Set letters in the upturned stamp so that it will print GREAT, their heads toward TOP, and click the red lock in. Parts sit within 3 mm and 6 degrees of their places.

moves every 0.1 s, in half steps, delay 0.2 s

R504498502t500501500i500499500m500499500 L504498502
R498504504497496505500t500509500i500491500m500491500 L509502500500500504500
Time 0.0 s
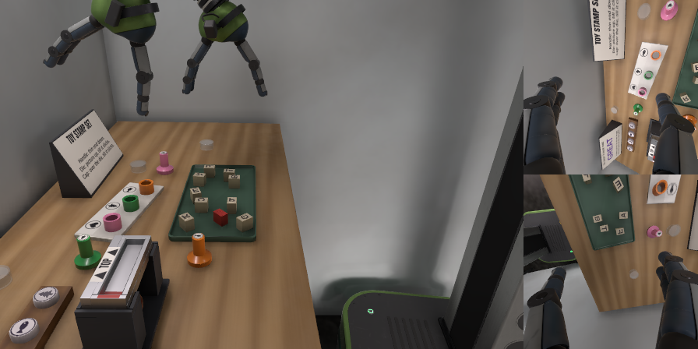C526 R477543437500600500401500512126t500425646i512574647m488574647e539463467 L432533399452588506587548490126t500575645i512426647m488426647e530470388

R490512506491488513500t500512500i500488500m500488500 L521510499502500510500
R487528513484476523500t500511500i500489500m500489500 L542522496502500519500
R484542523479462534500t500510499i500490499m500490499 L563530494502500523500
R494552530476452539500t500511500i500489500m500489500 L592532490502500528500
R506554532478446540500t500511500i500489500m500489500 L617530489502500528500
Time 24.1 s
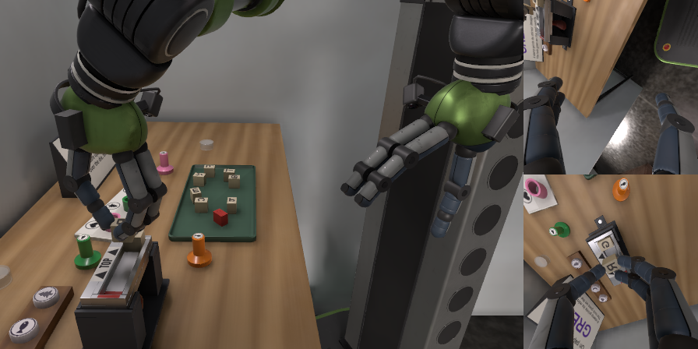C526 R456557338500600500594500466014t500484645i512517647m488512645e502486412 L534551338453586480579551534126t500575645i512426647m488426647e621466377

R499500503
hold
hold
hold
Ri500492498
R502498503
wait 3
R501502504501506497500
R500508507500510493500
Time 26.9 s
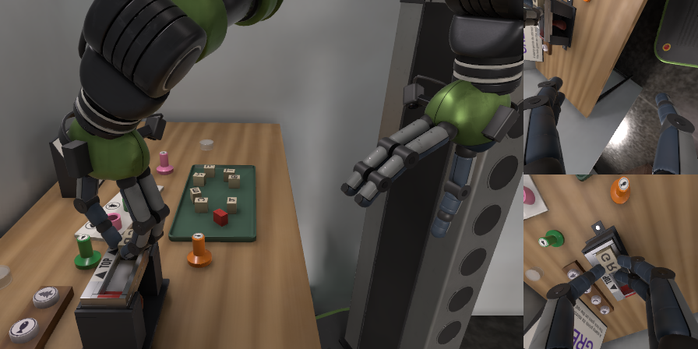C526 R456564340503600500592497462015t500483645i512518647m488512645e501485411 L534551338453586480579551534126t500575645i512426647m488426647e621466377

Rt500492500i500507500m500509501
Ri500505500m500509501
Rm500507501
Rm500505501
hold
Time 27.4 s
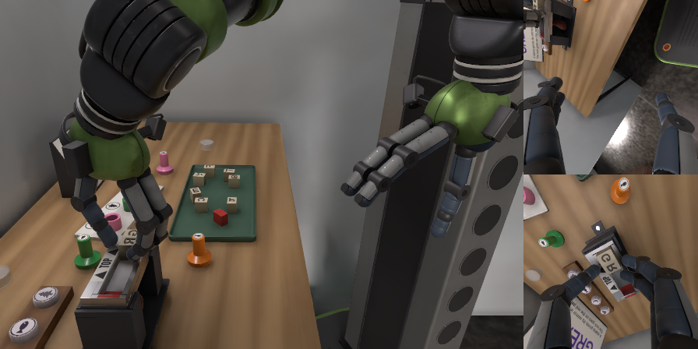C526 R456565340503600500592497462030t500475645i512524647m488521646e501485411 L534551338453586480579551534126t500575645i512426647m488426647e621466377

R501490502
R501474502
R502460511502496499500
R502450525503488498500
R505452554508472494500
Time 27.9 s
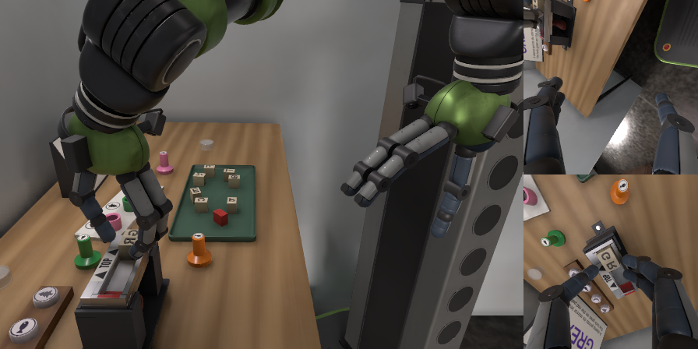C526 R456562340503600500592497462034t500474645i512525647m488525647e501485412 L534551338453586480579551534126t500575645i512426647m488426647e621466377

R511462589513454491500
R516476621519436489500t500504500i500494499m500495500
R519488644524424489500
R520496655528416491500t500504500m500495500
R522500659529414493500t500501500i500499500m500499500
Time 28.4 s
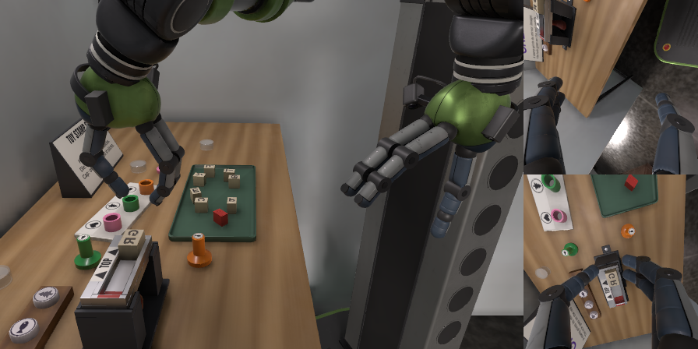C526 R459554357507599510599494490030t500476645i512523647m488523647e505491425 L534551338453586480579551534126t500575645i512426647m488426647e621466377

R524504657531414496500t500504499i500497499m500497499
R524510650529416500500t500501500i500499500m500499500
R521528635527426504500t500504499i500497499m500497499
R517552611521440505500t500501501i500500501m500500501
R513572580515456504500t500502500i500499500m500499500
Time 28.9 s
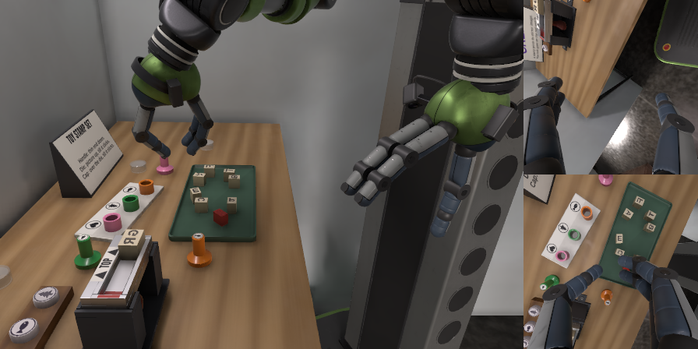C526 R463555391496594533586486549022t500480645i512518646m488519646e518495454 L534551338453586480579551534126t500575645i512426647m488426647e621466377

R507584550509472503500t500498501i500502501m500501501
R503580527506484501500t500499500i500501500
R501564512
R501544504
R500526500m500499500
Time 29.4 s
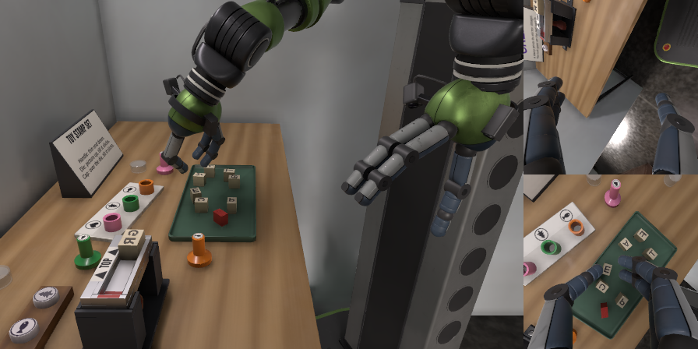C526 R465570405484591539570482569022t500480645i512519646m488519647e525493468 L534551338453586480579551534126t500575645i512426647m488426647e621466377

R500514500
R500506500
hold
hold
hold
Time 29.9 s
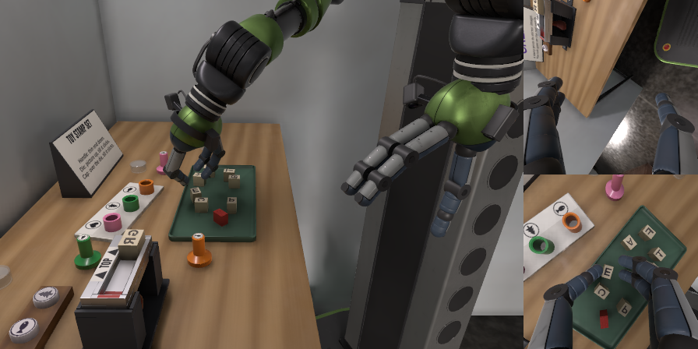C526 R465575405484591539570482569021t500480645i512519646m488518647e525493467 L534551338453586480579551534126t500575645i512426647m488426647e621466377

hold
hold
R499500498
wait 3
R499510496
R497520492
R497528492
R498528497
R500524500
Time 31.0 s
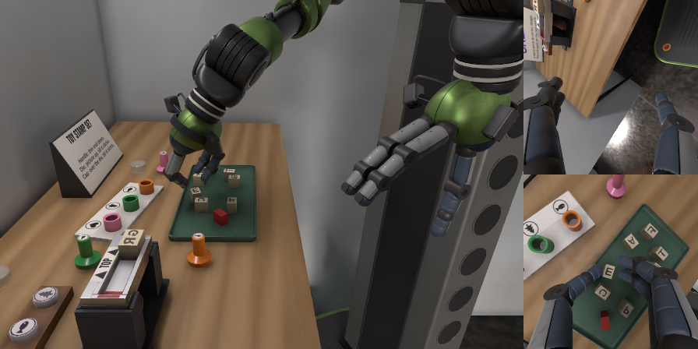C526 R465576405484591539570482569021t500480645i512519646m488518647e524493466 L534551338453586480579551534126t500575645i512426647m488426647e621466377

R500518500t500504500i500496500m500495499
R500510500m500494499
Rt500504500i500496500m500494500
Rt500504500i500495500
Rt500502500i500499500m500499500
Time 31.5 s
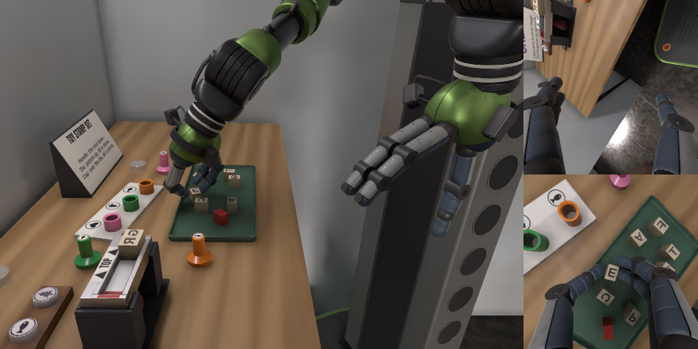C526 R465581404484590540570482569016t500483645i512517646m488515646e523494464 L534551338453586480579551534126t500575645i512426647m488426647e621466377

Rt500505498i500497499m500497498
R500498500m500496498
R500490500499506503500t500506498i500496499m500494498
R499480503499512503500
R499478503500526500500m500493498
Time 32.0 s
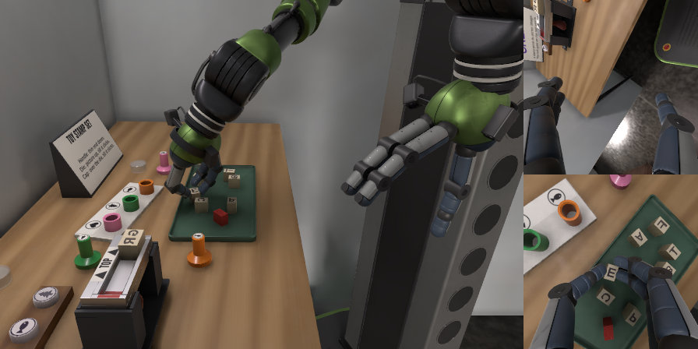C526 R465581404484591539570482569010t500486645i512513646m488514646e523494464 L534551338453586480579551534126t500575645i512426647m488426647e621466377

R501482504500542500500
R499488506500562500500
R498494508500576500500
R498498508500586500500
R499498510500590500500
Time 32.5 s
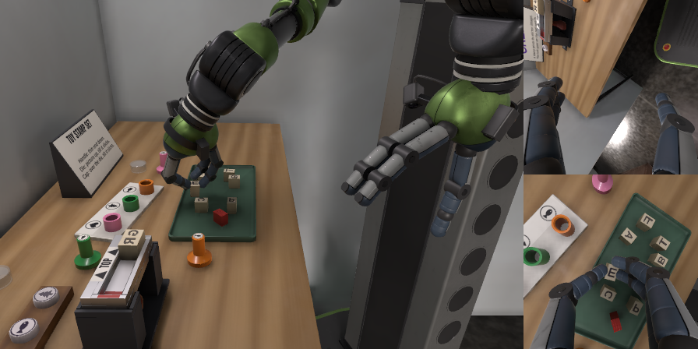C526 R465578405493591542584483552008t500487645i512510645m488514647e522494462 L534551338453586480579551534126t500575645i512426647m488426647e621466377

R499500510500584500500
R498502508500574500500
R500506507502556499500
R499510506502540499500
R501514504502522499500
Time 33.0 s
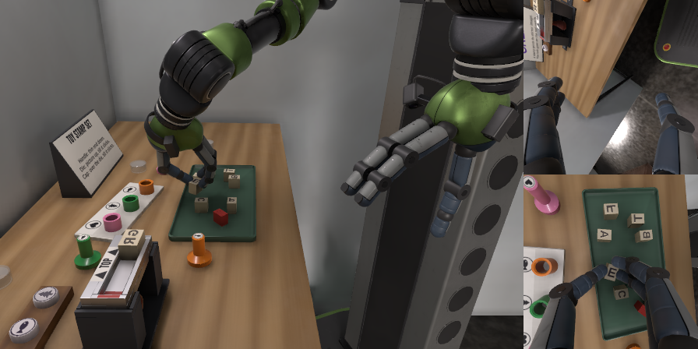C526 R465578407519591537598483492008t500487645i512510645m488514647e517495452 L534551338453586480579551534126t500575645i512426647m488426647e621466377

R501518502
R501516502
R500512500
hold
Ri500499500m500492497
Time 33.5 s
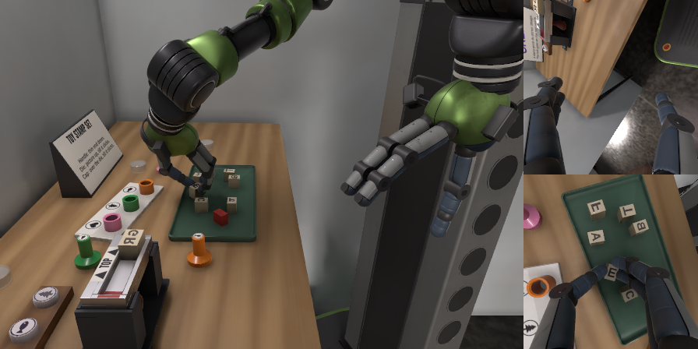C526 R466581407526590534595482474008t500487645i512510645m488514647e515495449 L534551338453586480579551534126t500575645i512426647m488426647e621466377

hold
hold
Rt500502500m500496499
Rt500501500i500501500m500500501
Rt500499500i500502500m500502500
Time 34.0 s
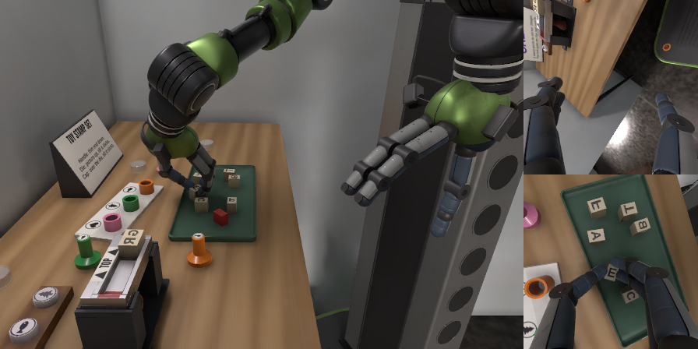C526 R466582407526590534595482474007t500487645i512509645m488514647e514495448 L534551338453586480579551534126t500575645i512426647m488426647e621466377

Rt500497500i500504500m500503500
Rt500496499i500505500m500504499
Rt500494500i500507501m500504500
Ri500507501m500503500
Rm500502500
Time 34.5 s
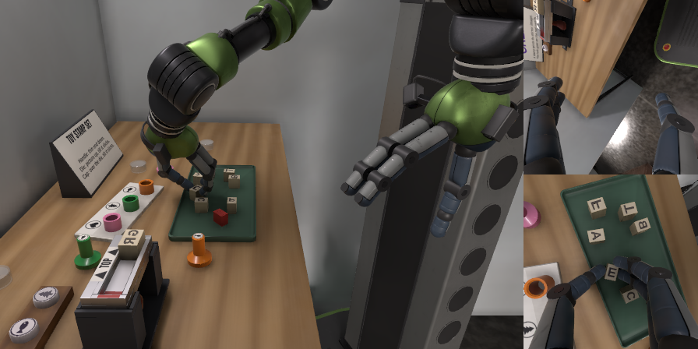C526 R466582407526590534595482474014t500484645i512513645m488517647e514495448 L534551338453586480579551534126t500575645i512426647m488426647e621466377

R500492500
R500480500i500502501
R500470500498498501500
R502464499495492503500
R504468499490480507500t500497501i500503500m500503500
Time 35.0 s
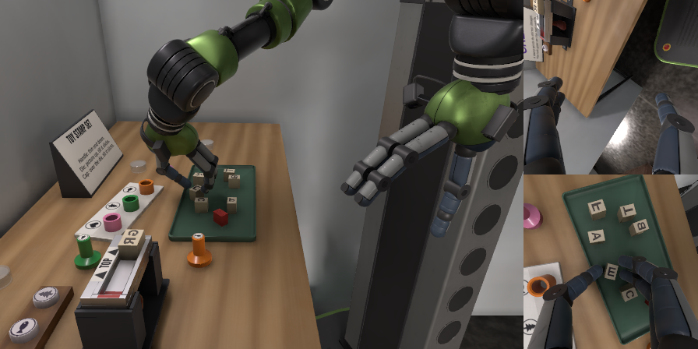C526 R466580407526591534595482474023t500480645i512519646m488520647e515495449 L534551338453586480579551534126t500575645i512426647m488426647e621466377

R504478499485466510500
R506488498477452513500
R505494497470440513500
R505496497465432512500
R505498497463432510500
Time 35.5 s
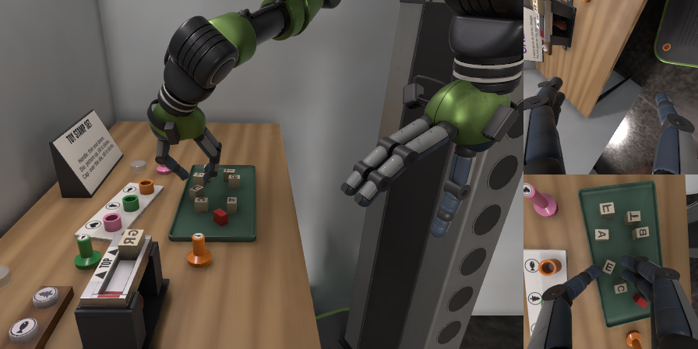C526 R466575406513595528599487497028t500477646i512522647m488522647e520495457 L534551338453586480579551534126t500575645i512426647m488426647e621466377

R506498498466440506500
R503500498471450503500
R501500497478462500500
R499500498486474500500
R499500498490484499500
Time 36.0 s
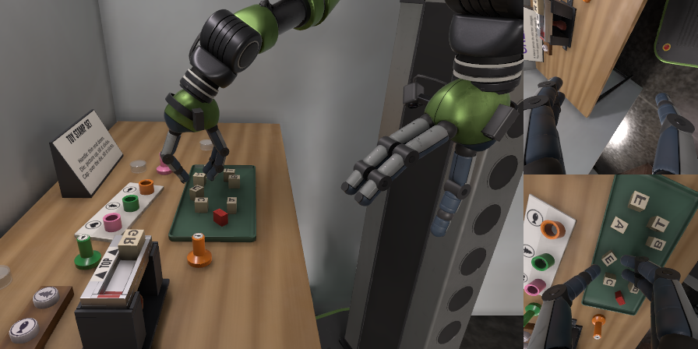C526 R467574405500600507590497544028t500477646i512522647m488523647e533491472 L534551338453586480579551533126t500575645i512426647m488426647e621466377

R500500500493490500500
R500500500
hold
hold
hold
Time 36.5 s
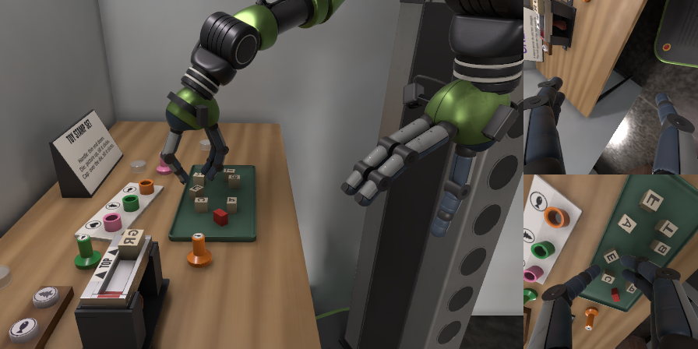C526 R467574405499600500585500553028t500477646i512522647m488523647e537490473 L534551338453586480579551534126t500575645i512426647m488426647e621466377

R501510502499492498500
R499518503499486498500
R499530503
R498536501500492500500
R500534500
R500524500t500505500i500495500m500495500
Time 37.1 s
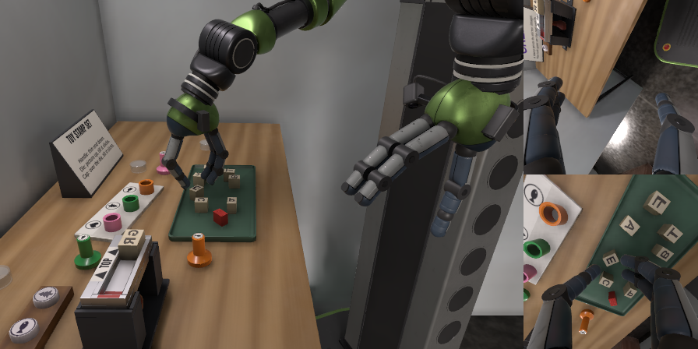C526 R467578405500600500581500558028t500477646i512522647m488523647e538490472 L534551338453586480579551534126t500575645i512426647m488426647e621466377

R500512500t500506500m500494500
Rt500506500i500495500
Rt500503499i500498499m500498499
R500498500t500505498i500496499m500496499
R500486500t500507497i500494498m500495498
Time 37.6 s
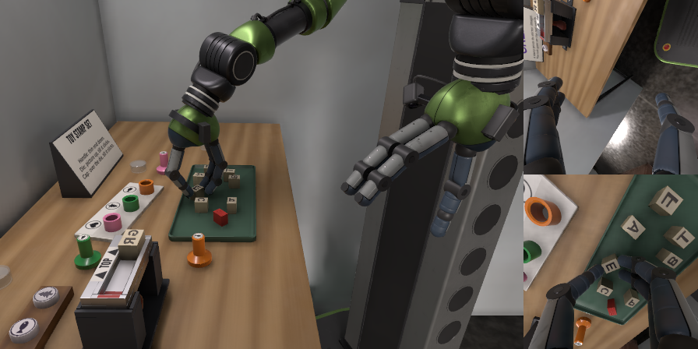C526 R467582405500600500581500559018t500482646i512518647m488517647e537490471 L534551338453586480579551534126t500575645i512426647m488426647e621466377

R499468498
R499442496500502500500
R498422489500504500500t500504499i500493498
R497402478500510500500
R494394463500516500500
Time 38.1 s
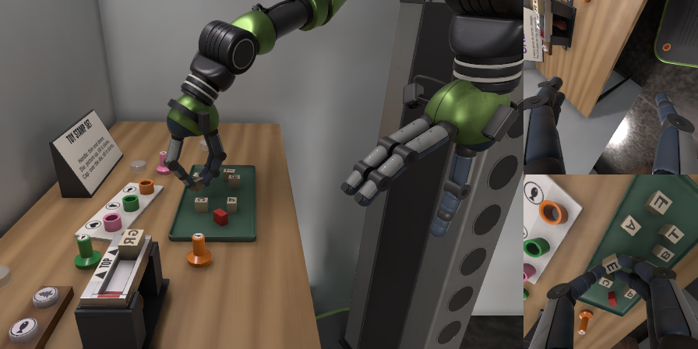C526 R467575405500600500581500559014t500485645i512518647m488513645e538490472 L534551338453586480579551534126t500575645i512426647m488426647e621466377

R490404439502524499500
R486426415501534497500
R483456389501544497500
R481476368500552500500
R481490356500556500500
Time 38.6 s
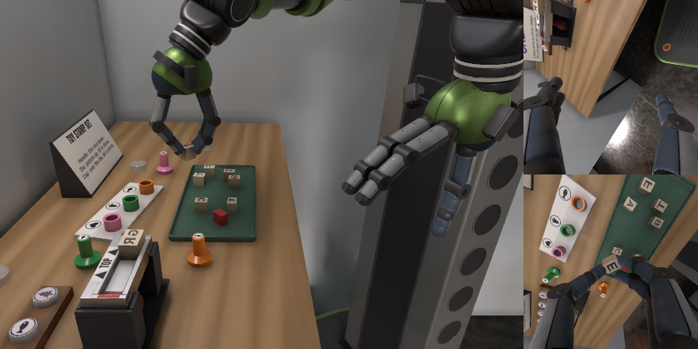C526 R465556393500600500590500544014t500485645i512518647m488513645e532491472 L535551338453586480579551533126t500575645i512426647m488426647e621466377

R480496352500558500500
R480498352500558500500
R481498354500558500500
R482498362500554500500
R484500376500550500500
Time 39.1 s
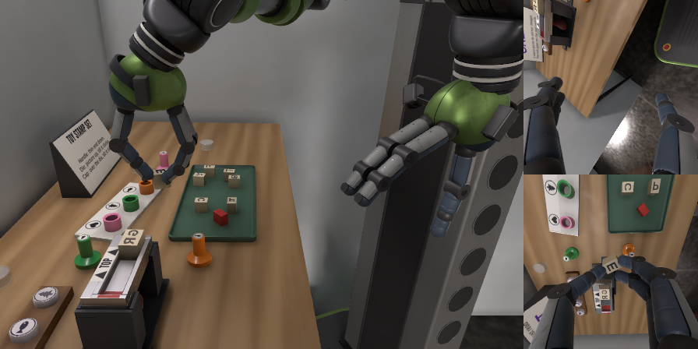C526 R460554362500600500600500504014t500485645i512518647m488513645e514495445 L534551338453586480579551534126t500575645i512426647m488426647e621466377

R487504398500540500500
R489506423498532501500
R494508448498522501500
R496508469498514501500
R499508484500508500500
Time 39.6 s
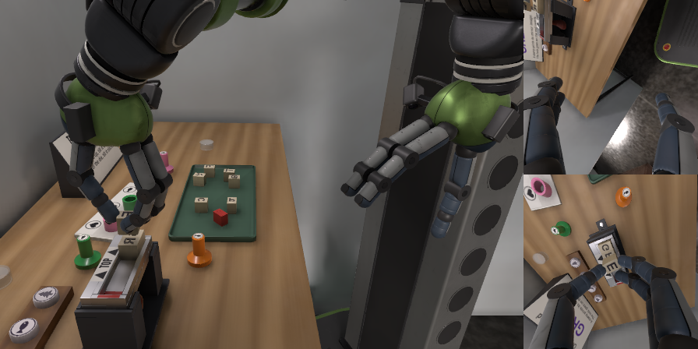C526 R457555338500600500596500471014t500485645i512518647m488513645e503487415 L534551338453586480579551534126t500575645i512426647m488426647e621466377

R498508494
hold
R500502500
hold
hold
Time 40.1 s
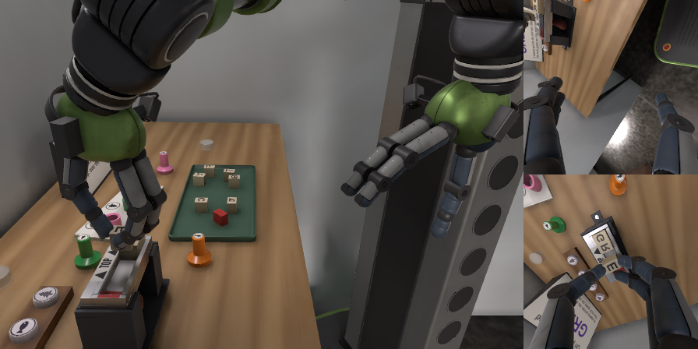C526 R457557335500600500594500466014t500485645i512518647m488513645e501484409 L534551338453586480579551534126t500575645i512426647m488426647e621466377

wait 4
R501498504
hold
Ri500492497
hold
hold
R497504502499504496500
R495510503500508493500
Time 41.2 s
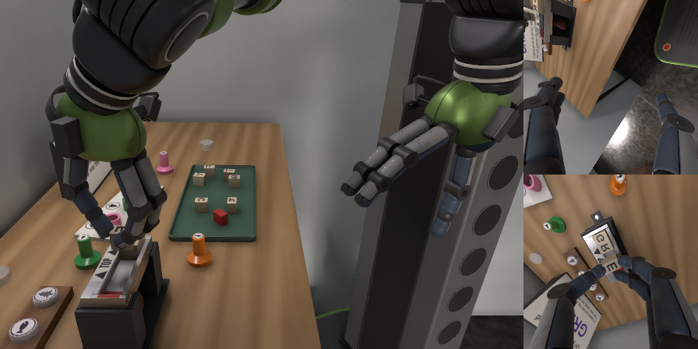C526 R457557335500600500594500467014t500485645i512518646m488513645e501484409 L534551338453586480579551534126t500575645i512426647m488426647e621466377

R495518503
R498524504499504496500
R501526504
R502520506
R502514506
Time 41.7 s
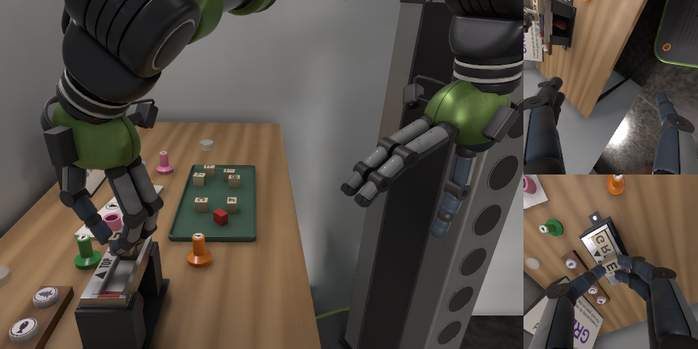C526 R456560335504600500593497463014t500485645i512518646m488513645e500483407 L534551338453586480579551534126t500575645i512426647m488426647e621466377

R500512507
R500512507
R502510506
R501506504
hold
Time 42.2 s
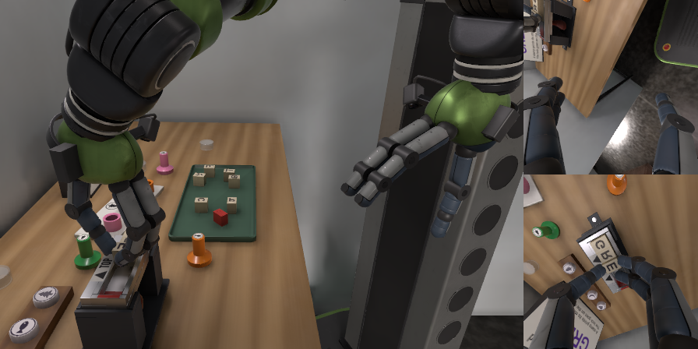C526 R456564336504600500593496463014t500485645i512518646m488513645e499483407 L534551338453586480579551534126t500575645i512426647m488426647e621466377

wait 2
Rt500503499i500494498
Rt500501500i500498500
Rt500499500i500501500m500501500
Rt500498500i500502500m500502500
Rt500496500i500503500m500504500
Rt500495500i500504500m500505500
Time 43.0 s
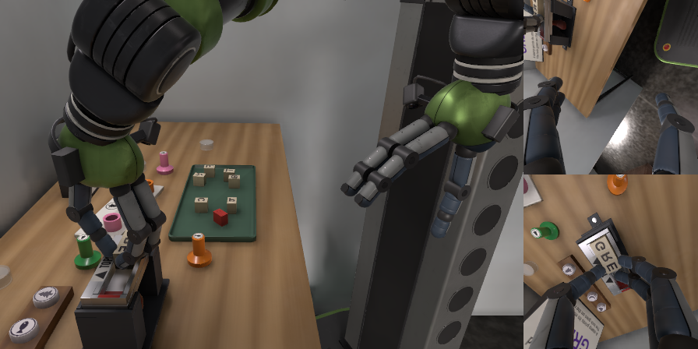C526 R456565336504600500593496463015t500484645i512519647m488513645e499483407 L534551338453586480579551534126t500575645i512426647m488426647e621466377

Rt500492500i500506500m500509501
Ri500504500m500508501
Rm500507501
Rt500498500m500504501
R501496502
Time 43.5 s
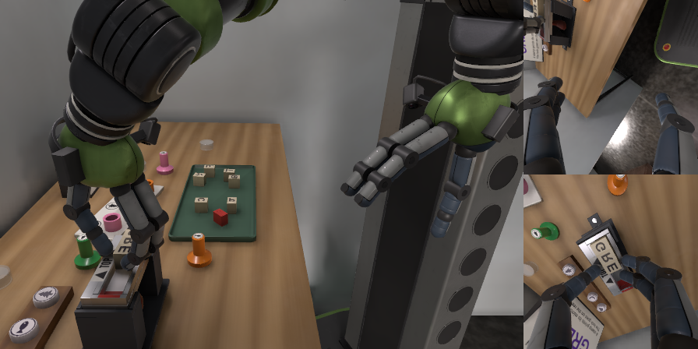C526 R456565337504600500593496463029t500476645i512524647m488521646e499483407 L534551338453586480579551534126t500575645i512426647m488426647e621466377

R501484502
R501470504
R502458513502498499500
R504454531505494497500i500499500
R506458559508488494500t500503499i500497499m500498499
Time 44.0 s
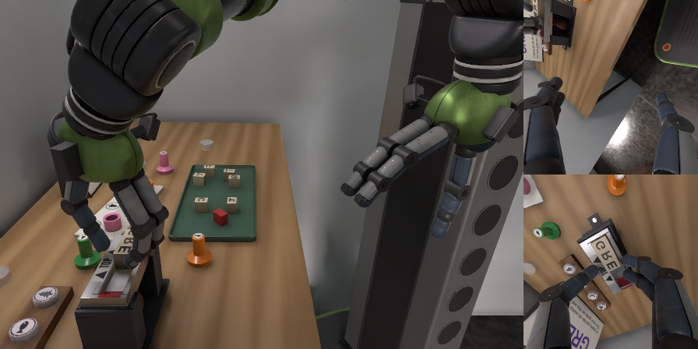C526 R456562336504600500593496463033t500474645i512525647m488525646e500483408 L534551338453586480579551534126t500575645i512426647m488426647e621466377

R508468591512482492500t500502500i500498500m500498500
R510480619517476489500t500502500i500498500
R512488636521474488500t500505499i500496499m500496499
R513496645521472488500t500501500i500499500m500499500
R514498650522472490500t500499500
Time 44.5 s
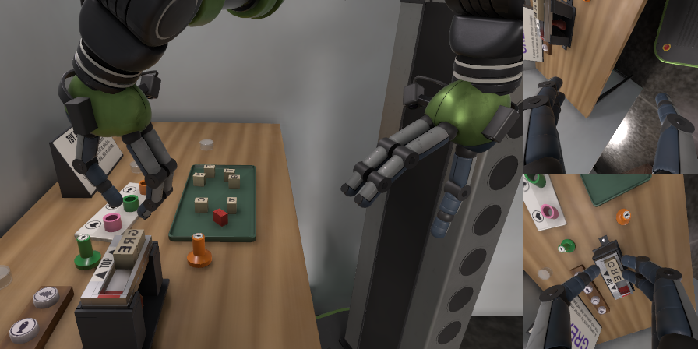C526 R458555350508599507596494472030t500476645i512523646m488523646e503489421 L534551338453586480579551534126t500575645i512426647m488426647e621466377

R515500649524470489500t500498501i500502501m500501501
R514500647525470490500
R514502647526470492500i500501500
R514506647524470493500
R515514641524472493500
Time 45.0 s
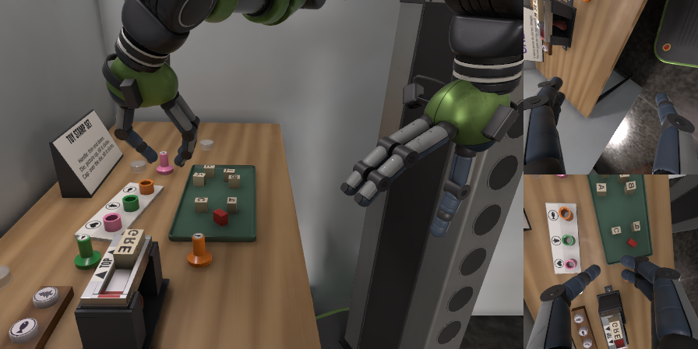C526 R461554382513596526599489492029t500477645i512522647m488522647e512495443 L534551338453586480579551534126t500575645i512426647m488426647e621466377

R514526635523474494500
R513546612519478497500
R509566588516482499500
R506574556512488499500
R503572534507492500500
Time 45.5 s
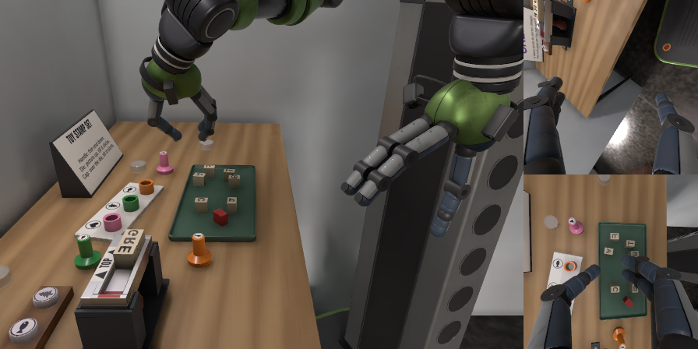C526 R464558413510589544598484510029t500477645i512523646m488522647e523494461 L534551338453586480579551534126t500575645i512426647m488426647e621466377

R503558515
R502542506
R500526500
R500516500
R500508500
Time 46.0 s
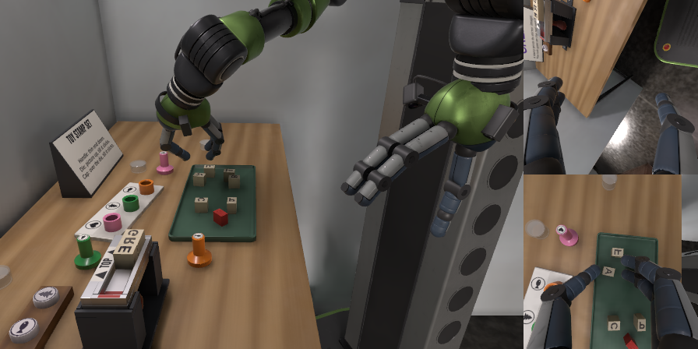C526 R465572421508586550597483515029t500477645i512523646m488522647e525494463 L534551338453586480579551534126t500575645i512426647m488426647e621466377

R500504500
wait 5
R500500500
hold
hold
R500514500
R498526501
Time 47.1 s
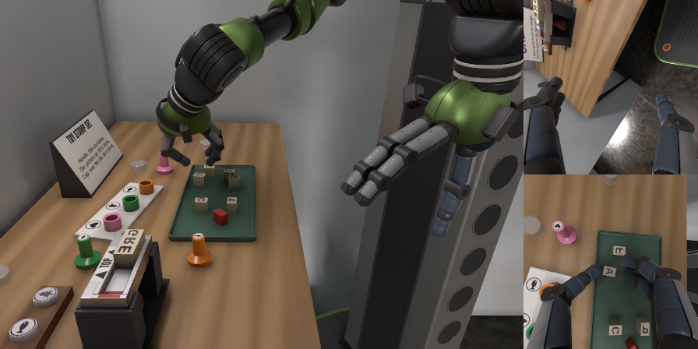C526 R465574421508587549597483515029t500477645i512523646m488522647e524494462 L534551338453586480579551534126t500575645i512426647m488426647e621466377

R498534501
R500532500
R500526500
R500518500t500504500i500496500m500496500
Rt500505500i500495500m500495500
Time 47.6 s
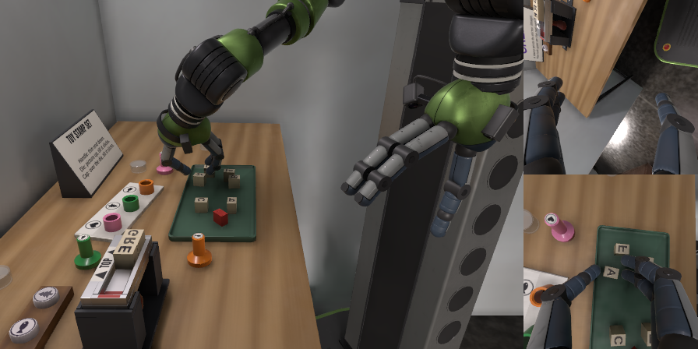C526 R465580421508587549597483515029t500477645i512523646m488522647e523494461 L534551338453586480579551534126t500575645i512426647m488426647e621466377

Rt500505500m500495500
Rt500505500i500495500m500495500
Rt500502499i500498499m500498499
Rt500505498i500496499m500495498
R500498500t500506498i500496499m500495498
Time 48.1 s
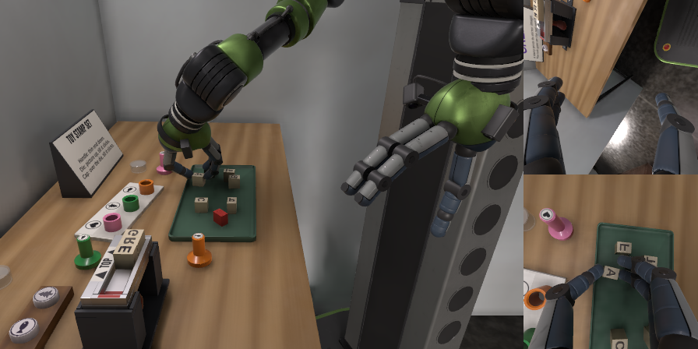C526 R465581421508587549597483515018t500482646i512517647m488517647e523494460 L534551338453586480579551534126t500575645i512426647m488426647e621466377

R500484500
R501466497500502500500m500494499
R498440487497506499500
R494420473493512500500i500499500m500492498
R488404446487524502500
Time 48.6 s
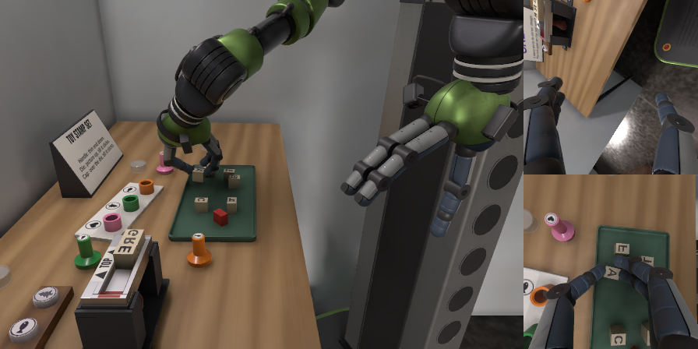C526 R465578421508587549597483515014t500484645i512513645m488518647e523494461 L534551338453586480579551534126t500575645i512426647m488426647e621466377

R484402419481538501500
R479414389474554498500
R479434372471566496500
R478456360467578493500
R480472359467586491500
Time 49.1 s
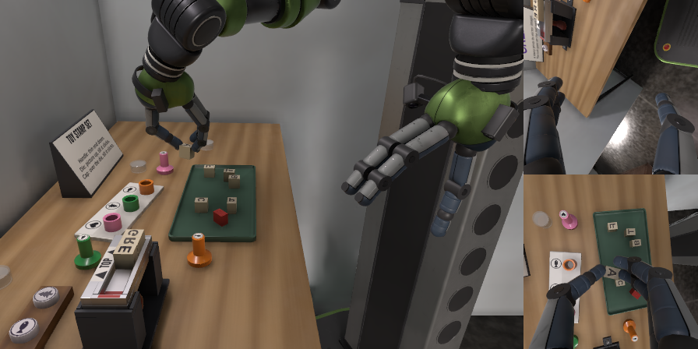C526 R462559405518592534598484492013t500484645i512512645m488517647e520495456 L534551338453586480579551534126t500575645i512426647m488426647e621466377

R483484364471592488500
R487492374474594486500
R492498385477596484500
R494500394481598482500
R496500404484598480500
